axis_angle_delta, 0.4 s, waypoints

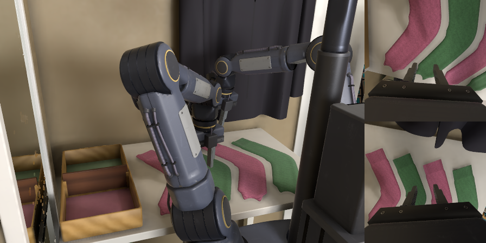R 503 -16 130, 19 8 -98, 27 -96 -2, 42. L 304 106 89, 0 1 -100, 23 -97 0, 42. Base. Camera -502 424 580, 88 -28 -38, -30 -95 1

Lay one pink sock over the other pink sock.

right position: 3.7 -2.2 -4.6; rotation: 0.15 -0.62 0.77 12.8
left position: -3.2 -11.3 -1.4; rotation: 0.00 0.01 -1.00 31.0
base: 0.0 0.0 0.0
